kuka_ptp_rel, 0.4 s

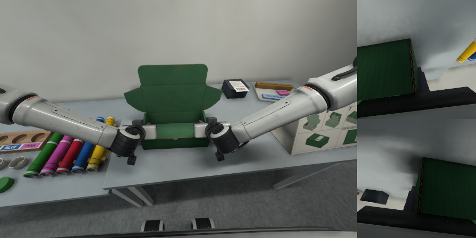R joints 104 27 -135 123 -157 70 -57, 524 -133 26, 78 1 -63, -2 100 -1, 9. L joints 100 29 -130 124 -155 73 -61, 518 137 24, 77 2 -64, -1 100 1, 10. Torso joints 277. Base. Camera 144 -2 466, 68 -2 -73, -3 -100 0

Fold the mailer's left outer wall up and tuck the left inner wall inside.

R: PTP_REL {A1 -1.28, A2 7.96, A3 3.58, A4 3.91, A5 -0.13, A6 2.11, A7 -5.29}
R: GRIP(6.5)
L: PTP_REL {A1 1.56, A2 -3.74, A3 3.05, A4 -1.11, A5 5.49, A6 -0.67, A7 -2.34}
L: GRIP(6.7)
SET_torso({t1 -2.0})
SET_base({forward 0.4, left -0.1, turn_left -0.02})
